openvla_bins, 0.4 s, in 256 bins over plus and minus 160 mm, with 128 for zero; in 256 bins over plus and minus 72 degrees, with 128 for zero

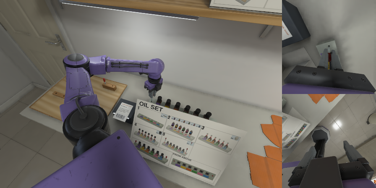R 376 301 135, 0 64 77, 60 61 -51, 94. L 69 4 739, 0 64 77, 78 -48 40, 12. Base. Head 53 50. Camera 1539, 0 -64 -77

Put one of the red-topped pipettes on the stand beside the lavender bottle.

128 128 128 128 128 128 255 128 133 134 128 128 128 20 128 128 128 128 128
